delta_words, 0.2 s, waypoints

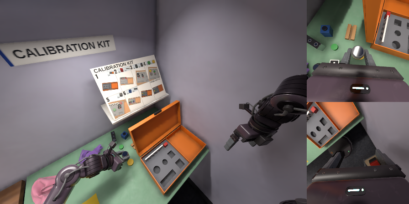R 370 417 222, 0 100 0, 99 0 15, 110. L -171 634 274, 40 75 54, 80 0 -60, 39. Base. Head -9 39. Camera 740, 0 63 78, 100 0 0

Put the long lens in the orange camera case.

R right 0 tipaway 0 L right 24 up 3 near 25 cw 1 close 39 B500500500
